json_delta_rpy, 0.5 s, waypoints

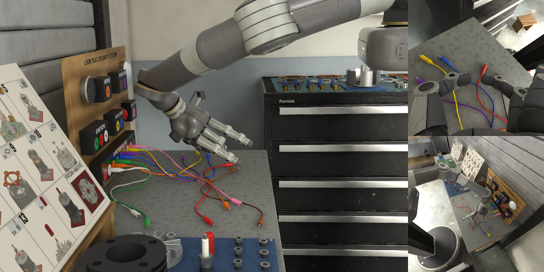R 539 -109 49, -45 -48 -75, -81 58 11, 18, tips 0 -22 158, 30 124 157, 0 20 160, -30 120 161. Base. Camera 275 1131 411, 22 -94 -24, -97 -22 -3

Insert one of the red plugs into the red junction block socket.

{"arm": {"position": {"x": -5.3, "y": 10.7, "z": 4.0}, "rotation": {"roll": 0.4, "pitch": 0.2, "yaw": -20.3}, "grip": 0.11, "thumb": {"thumb_x": 0.0, "thumb_y": 0.2, "thumb_z": -0.2}, "index": {"index_x": 0.0, "index_y": 0.8, "index_z": -0.7}, "middle": {"middle_x": 0.0, "middle_y": -0.7, "middle_z": 0.1}, "ring": {"ring_x": 0.0, "ring_y": 1.8, "ring_z": -1.9}}, "base": {"forward": 0.2, "left": 0.0, "turn_left": 0.0}}
